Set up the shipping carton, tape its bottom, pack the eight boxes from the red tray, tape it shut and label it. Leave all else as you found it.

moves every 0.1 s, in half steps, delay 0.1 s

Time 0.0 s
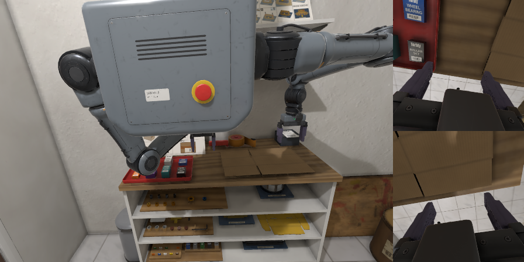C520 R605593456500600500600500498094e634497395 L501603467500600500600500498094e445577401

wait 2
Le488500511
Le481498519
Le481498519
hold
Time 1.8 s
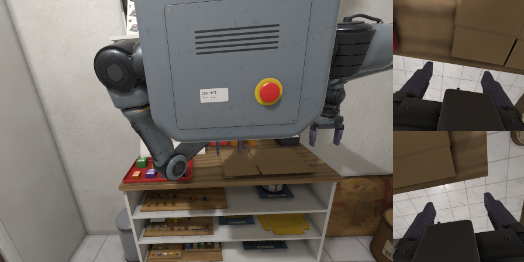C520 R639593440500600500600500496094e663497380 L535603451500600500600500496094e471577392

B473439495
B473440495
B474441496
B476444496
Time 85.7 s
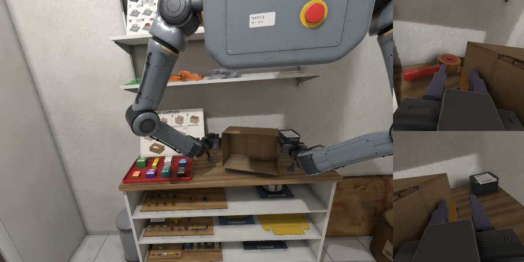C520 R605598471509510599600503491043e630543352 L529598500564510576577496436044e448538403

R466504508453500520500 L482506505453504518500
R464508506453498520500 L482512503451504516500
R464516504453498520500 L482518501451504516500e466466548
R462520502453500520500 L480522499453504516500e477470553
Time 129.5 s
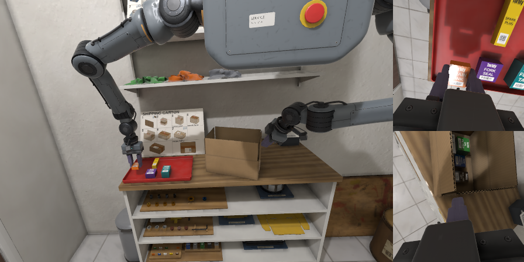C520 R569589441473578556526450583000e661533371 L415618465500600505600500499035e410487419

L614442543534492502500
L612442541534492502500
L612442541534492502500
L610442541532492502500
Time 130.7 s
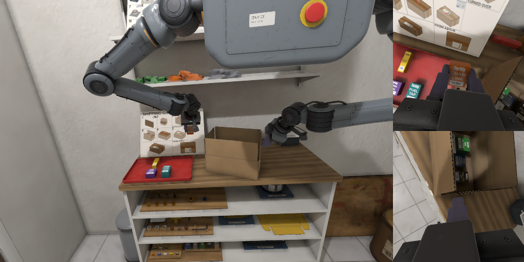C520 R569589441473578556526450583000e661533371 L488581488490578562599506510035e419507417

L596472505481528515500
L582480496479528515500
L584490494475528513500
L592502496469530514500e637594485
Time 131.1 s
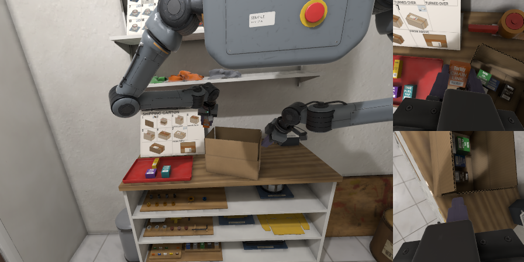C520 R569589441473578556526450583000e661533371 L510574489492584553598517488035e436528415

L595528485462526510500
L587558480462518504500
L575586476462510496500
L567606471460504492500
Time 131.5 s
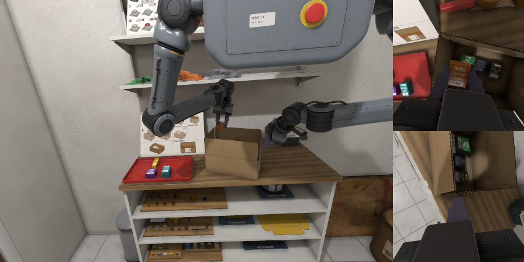C520 R569589441473578556526450583000e661533371 L529580486494595530592517465035e466545411

L559614471464500492500
L547616478472500495500
L527616487482500497500
L512616493
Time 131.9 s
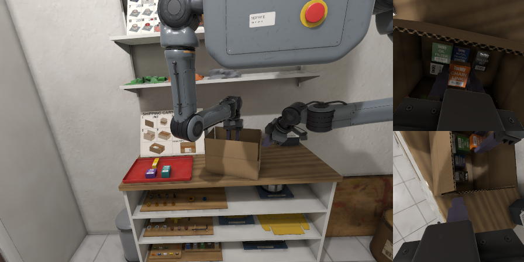C520 R569589441473578556526450583000e661533371 L542605480499600503592502461035e490549405

L502598498
L498566500
L498534502502500500515
L498512502
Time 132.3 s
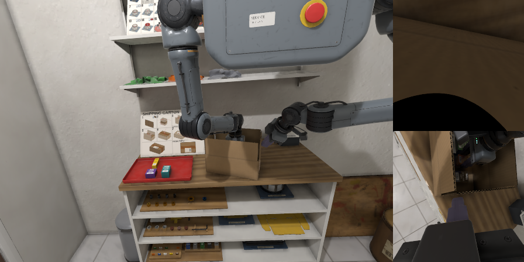C520 R569589441473578556526450583000e661533371 L544627479500600500592500461035e495549407

hold
hold
hold
hold
hold
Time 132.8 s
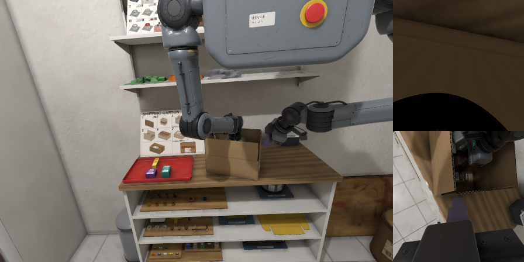C520 R569589441473578556526450583000e661533371 L544628480500600500592500461038e495549407

hold
hold
hold
L500446500
L500394500
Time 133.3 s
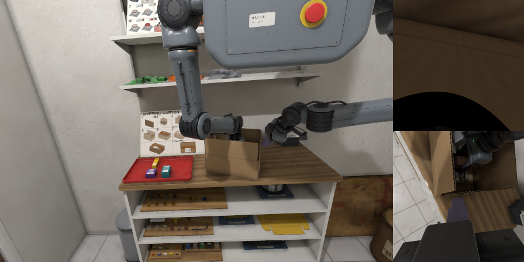C520 R569589441473578556526450583000e661533371 L544627479500600500592500461050e495549407

L490378504506500502500
L479382511512500503500
L459386520522500505500
L445392527534500506500
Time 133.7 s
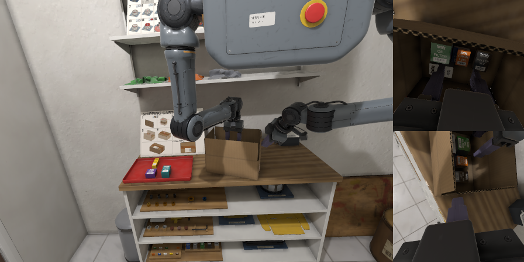C520 R569589441473578556526450583000e661533371 L541600481499600508592504461050e488549405

L433400527538498508500
L427410528540494506500
L419434524540486500500
L407464516538476492500
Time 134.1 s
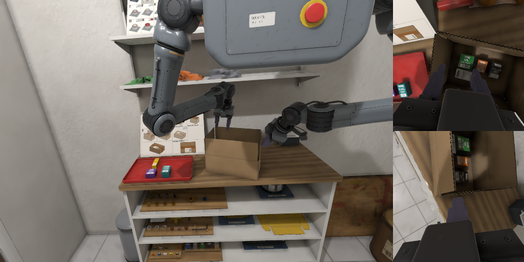C520 R569589441473578556526450583000e661533371 L526579488494593537593519468050e463544412

L398494509535470486500
L396514505533466482500
L392528499525466483500e399400515
L390536493517468483504
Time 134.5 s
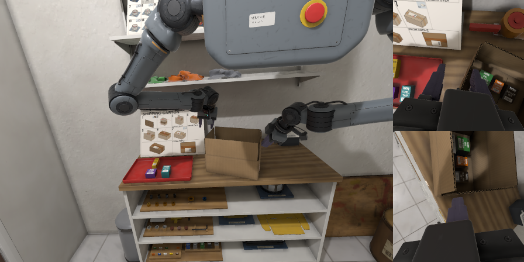C520 R569589441473578556526450583000e661533371 L503579490492581557599513495050e432524418

L405544479505478486500
L415544476494488490500e465462430
L423544474486492493508e473464445
L432544469478498495500e482474459
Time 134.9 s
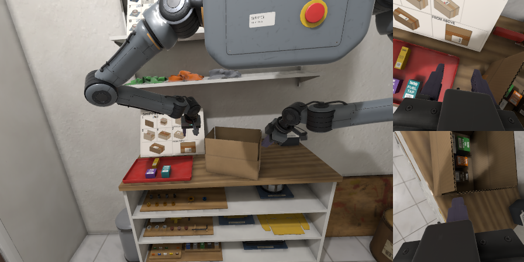C520 R569589441473578556526450583000e661533371 L481590485491583556599503511058e419510404

L440546463474502495500e489482473
L438550459470504495504e491486486
L428560451460508496500e494490506
L419568442448512494504
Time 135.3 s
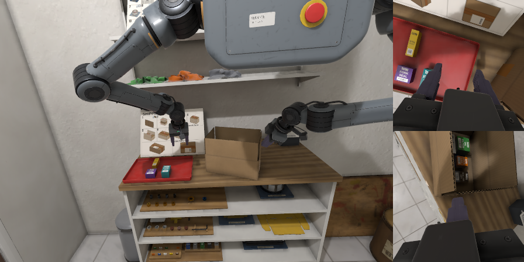C520 R569589441473578556526450583000e661533371 L469599478495592539600502508062e417507400

L413570434444512495500
L419566436448512494500
L452540460468508498500
L487512487488504499500
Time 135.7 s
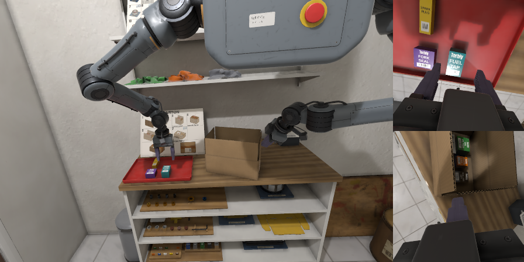C520 R569589441473578556526450583000e661533371 L451613464500600502600500499066e417507406

L500502498
hold
hold
hold
L502502500
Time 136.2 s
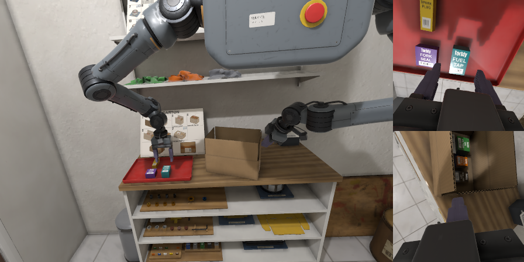C520 R569589441473578556526450583000e661533371 L450614464500600500600500498066e418508407

hold
hold
hold
L500538500
L502574498
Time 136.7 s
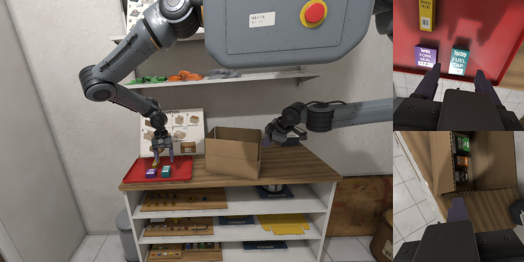C520 R569589441473578556526450583000e661533371 L450614464500600500600500498066e418508407

L504576498
L500558500
L498532500
hold
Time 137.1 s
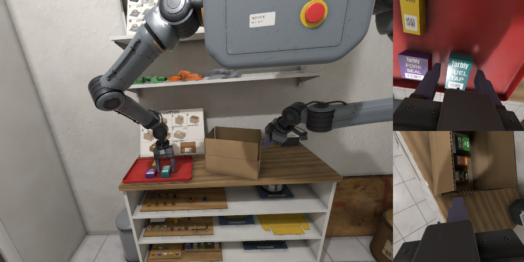C520 R569589441473578556526450583000e661533371 L451629464501600500600499498066e424517407

hold
L500498500500500502460
L500500500500500502460
L500500500500500500460
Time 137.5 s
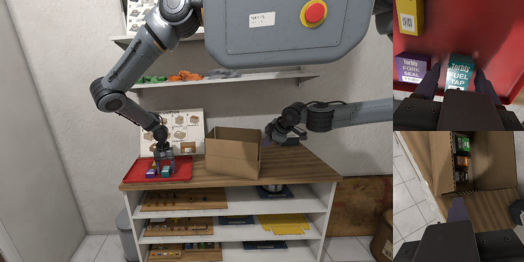C520 R569589441473578556526450583000e661533371 L451630464500600500600500498066e425518407

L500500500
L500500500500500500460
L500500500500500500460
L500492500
